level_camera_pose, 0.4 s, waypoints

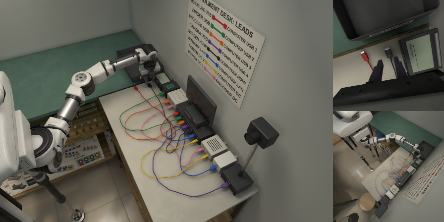R -94 918 1042, -6 99 16, 93 0 37, 31. Base. Camera 976, 0 75 66, 100 -1 0
R476730510494599516593500537031 B500500500

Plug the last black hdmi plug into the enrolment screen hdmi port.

R476730514492598516589499546031
